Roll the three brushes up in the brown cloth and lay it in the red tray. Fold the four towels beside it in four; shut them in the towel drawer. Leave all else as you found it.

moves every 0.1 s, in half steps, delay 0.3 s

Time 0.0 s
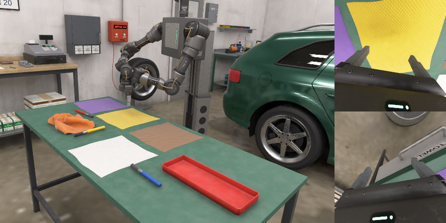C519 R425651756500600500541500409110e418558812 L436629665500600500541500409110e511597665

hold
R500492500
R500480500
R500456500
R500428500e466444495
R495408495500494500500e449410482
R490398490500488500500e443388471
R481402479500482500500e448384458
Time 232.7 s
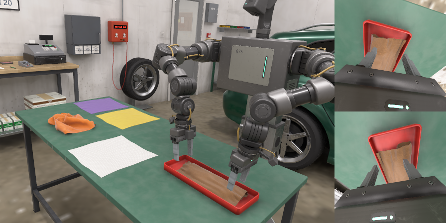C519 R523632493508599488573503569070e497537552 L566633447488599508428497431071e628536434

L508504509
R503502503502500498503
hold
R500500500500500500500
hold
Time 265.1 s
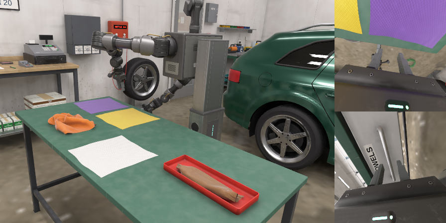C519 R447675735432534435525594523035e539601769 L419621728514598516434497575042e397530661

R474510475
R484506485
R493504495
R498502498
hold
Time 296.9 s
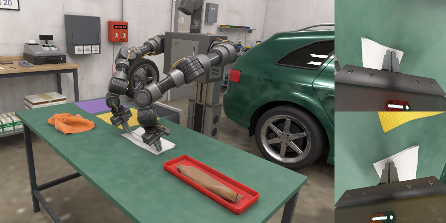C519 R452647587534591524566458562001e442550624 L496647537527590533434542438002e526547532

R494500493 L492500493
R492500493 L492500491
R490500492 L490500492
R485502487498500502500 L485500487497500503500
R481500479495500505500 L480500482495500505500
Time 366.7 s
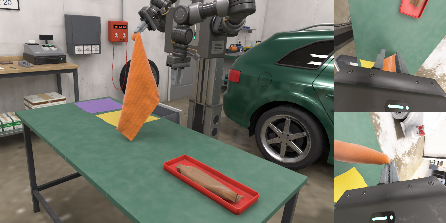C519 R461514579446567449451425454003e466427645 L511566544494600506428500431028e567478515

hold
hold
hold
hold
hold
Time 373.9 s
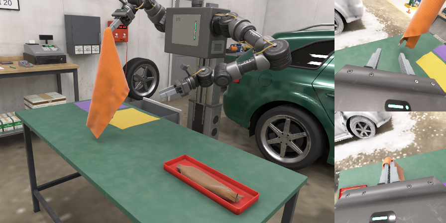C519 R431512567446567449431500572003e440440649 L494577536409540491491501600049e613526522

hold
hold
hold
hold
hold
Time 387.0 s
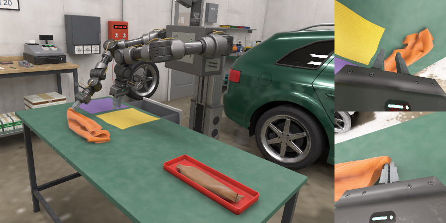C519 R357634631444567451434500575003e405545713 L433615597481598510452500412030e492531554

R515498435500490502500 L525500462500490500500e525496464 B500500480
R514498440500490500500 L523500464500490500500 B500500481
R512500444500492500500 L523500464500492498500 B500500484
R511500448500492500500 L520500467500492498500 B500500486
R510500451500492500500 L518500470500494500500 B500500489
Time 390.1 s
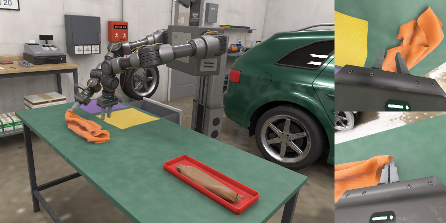C519 R359634624446567449431500572002e413548707 L417631593485598512438501421030e480539560

L482522500
L492510500
hold
hold
hold
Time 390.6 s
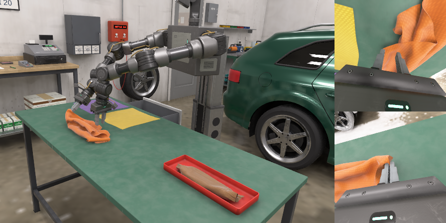C519 R359634624446567449431500572002e413548707 L410640594486598512438501422030e476546576

L499500504498502500500
L498500509500504500503
L498502519500506500500
L498504527500508500504
L498508537500512500500
L495512536500516500500
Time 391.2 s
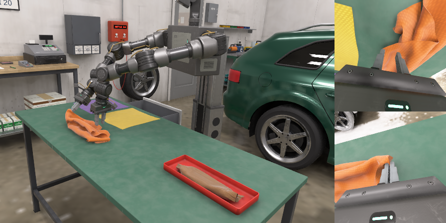C519 R359634624446567449431500572002e413548707 L409640595485598512437500423030e475546578

L496522529500514500500
L496532517500512500500
L498536509
L497532505e505528542
L498524500e507518521
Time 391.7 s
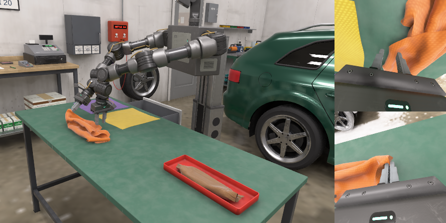C519 R359634624446567449431500572002e413548707 L408643602487598514429500430034e474550589

L500514500e503512514
L500508500e503506505
Le502502500
Le500500498
L500502500500500500496
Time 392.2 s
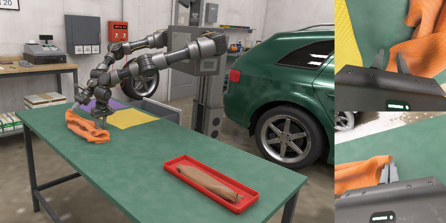C519 R359634624446567449431500572002e413548707 L408649603487598514427500431034e475554595

L500502498e500502502
Le501502504
hold
hold
hold
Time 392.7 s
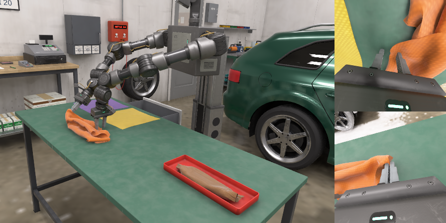C519 R359634624446567449431500572002e413548707 L408649603487598514427500431031e475554596

L502502500500500500494
hold
L500502498
hold
hold
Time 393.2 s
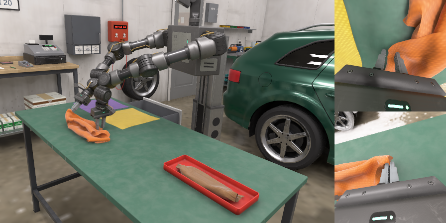C519 R359634624446567449431500572002e413548707 L408649603487598514427500431025e475554596

hold
L502500502500500500494
L502500500
L500502500
hold
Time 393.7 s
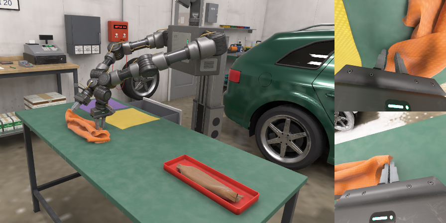C519 R359634624446567449431500572002e413548707 L407649603487598514427500431024e475554596

hold
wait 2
L500500500500500500494
hold
L500502498500500500492
hold
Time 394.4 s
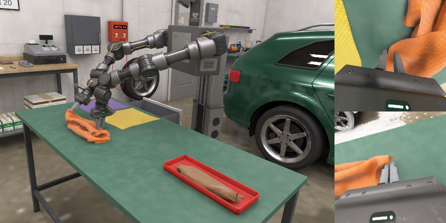C519 R359634624446567449431500572002e413548707 L407649602487598514427500431018e475554596

L500500500
hold
L500500500500500500495
L498500498500500500495e499496494
Le499496494
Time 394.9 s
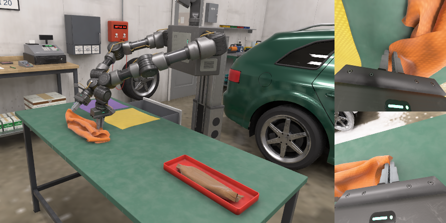C519 R359634624446567449431500572002e413548707 L407649602487598514427500431011e475555597

hold
hold
L504498499
L506494499
L510482498
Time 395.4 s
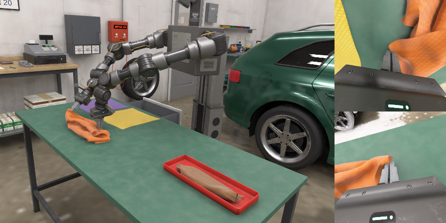C519 R359634624446567449431500572002e413548707 L407649602487598514427500431003e475554596

L514472497
L516460497
L520456498
L522452497
L522452497
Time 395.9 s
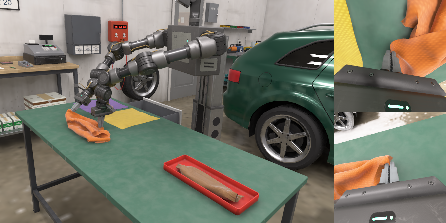C519 R359634624446567449431500572002e413548707 L409646602487598513427500431003e474547585

L520458498
L516466499
L512476497
L508484498
L504492499
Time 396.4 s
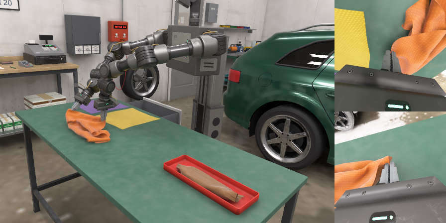C519 R359634624446567449431500572002e413548707 L414635601486598513427499431003e475539572

hold
hold
hold
hold
hold
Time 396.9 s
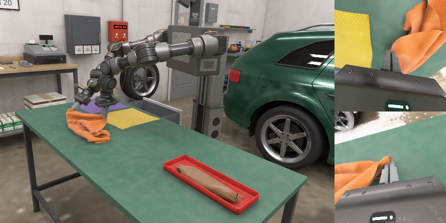C519 R359634624446567449431500572002e413548707 L415632601487598514427500431003e476537570

hold
hold
R502494498 L501492496
R503486497502498502500 L500482490498502502500
R505474493505496505500 L500464480495502505500
R508462490510492508500 L502448471491502508500
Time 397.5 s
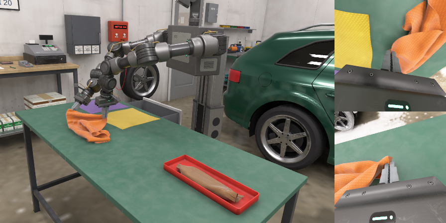C519 R359634623446567449431500572002e413548707 L415632601487598514427500431003e476537570

R513446485512490510500 L500436463490502510500
R514434481515488511500 L500432461490504512500
R516428480515488511500 L501434459490504510500
R516428478515488511500 L501432459490504510500
R516428478515488513500 L499432459488504511500
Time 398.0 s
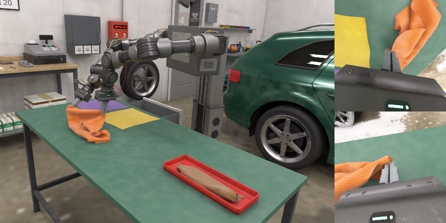C519 R361626621445567450427491568002e412542706 L415621595481598508427492433003e477530563

R516428478515486513500 L499432459488504511500
R516426480515486513500e500436480 L501434459488502511500e520446471
R516426478515486513500 L501434457490502510500e524444470
R518428478517486513500 L501434457490504512500
R518430478517486513500 L500434455488504513500
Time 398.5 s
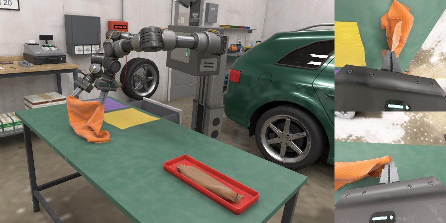C519 R365607616443568453422474557002e410526703 L415603584471596499426477437003e483516553

R518428478517486513500 L501434457488504513500
R517428476517486515500 L499434455488504513500
R517430476517486515500 L500434455488504511500
R519430475517486515500 L500434453486504511500
R519428475517486515500 L500434453486502513500
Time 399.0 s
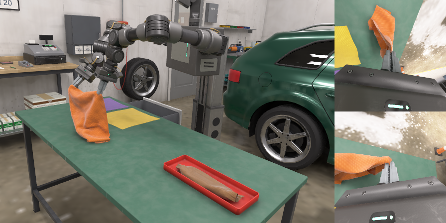C519 R369589610441567455420458542002e412511697 L415588573461592492427464442003e489505546

R519428475517484515500 L500436455488504513500
R519430475517484515500 L500434453488504513500e534460478
R519428475517484515500 L500434453488504513500e535460480
R518428478517486515500 L500434455486504513500e535462482
R518428478517486515500 L500434455488502513500e535468480
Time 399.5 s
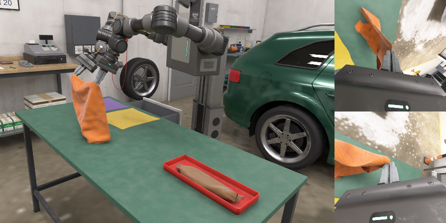C519 R373572604439566457421444525002e416498690 L415572562452586484430451448003e497495540

R517430476517486515500 L500434455488502513500e535470482
R519428475517486515500 L500434453488502513500e537470482
R519430475517486515500 L500436455488504511500
R518426478517486515500 L500432455488504513500
R518428478517486515500 L499432457488504513500
